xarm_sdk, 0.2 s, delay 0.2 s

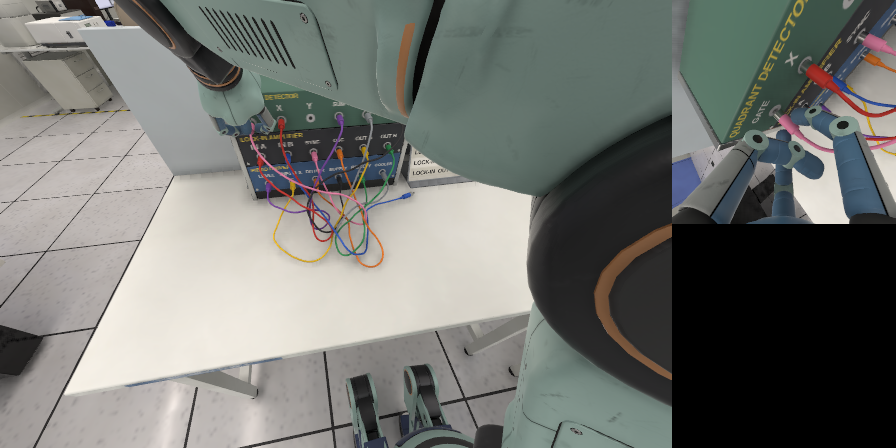R 547 298 1080, 66 3 -75, -75 -3 -66, 26, tips 0 29 102, 15 9 146, -15 8 146. Base. Head -9 49. Camera 96 198 1276, 65 -10 -75, -15 -99 0
arm.set_servo_cartesian([546.8, 298.4, 1079.9, -138.4, 0.1, -87.7])
arm.set_gripper_position(157)
arm.move_thumb(0.0, 28.7, 102.3)
arm.move_index(15.0, 8.6, 146.2)
arm.move_middle(-15.2, 8.4, 146.2)
base.move(0.0, 0.0, 0.0)
head.move(-8.6, 48.8)

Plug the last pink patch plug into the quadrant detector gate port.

arm.set_servo_cartesian([530.5, 298.5, 1078.8, -145.4, -0.2, -90.0])
arm.set_gripper_position(158)
arm.move_thumb(0.0, 28.8, 102.2)
arm.move_index(15.0, 8.5, 146.2)
arm.move_middle(-15.0, 8.4, 146.2)
base.move(0.1, 0.0, 0.0)
head.move(-8.8, 48.8)
